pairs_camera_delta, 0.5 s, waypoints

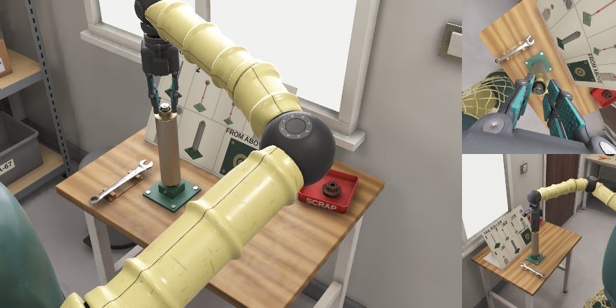R -153 -122 1242, 0 79 61, 99 -6 8, 27. Camera 962, 1 -78 -62

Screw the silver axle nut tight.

position x=-1 y=+0 z=+0 rotation rx=-0.1 ry=+0.1 rz=+0.1 grip=-27
